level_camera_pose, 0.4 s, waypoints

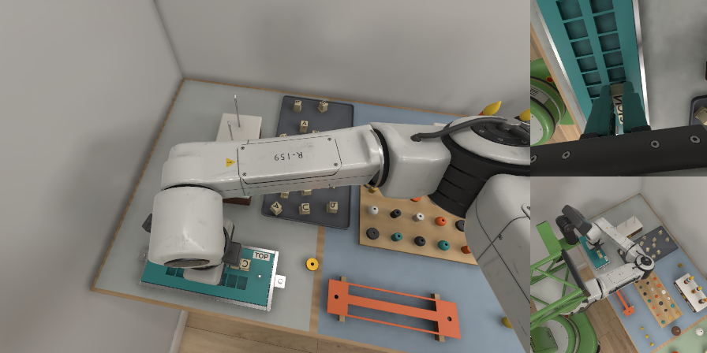R -84 495 65, 0 100 0, 18 0 98, 15. Base. Head 11 64. Camera 1350, 0 90 43, 100 0 0
R479624266500600500518500598015 B500500500 E500500

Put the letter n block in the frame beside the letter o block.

R479625266499600500517500598008 E501500
